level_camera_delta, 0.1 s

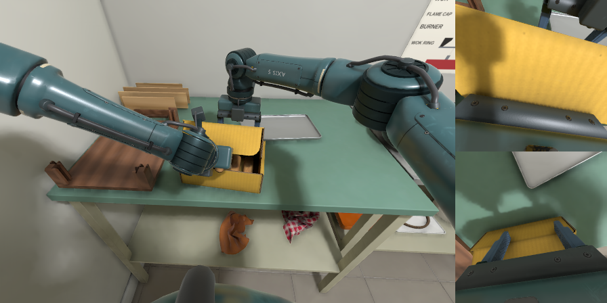R 32 358 482, -1 100 -4, 99 0 -17, 90. L -35 359 392, 12 70 71, 99 0 -17, 40. Base. Head -7 41. Camera 432, 0 66 76, 100 0 0

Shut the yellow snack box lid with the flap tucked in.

R501500500500500500500 L495473469491500502534 B500500500 E500500
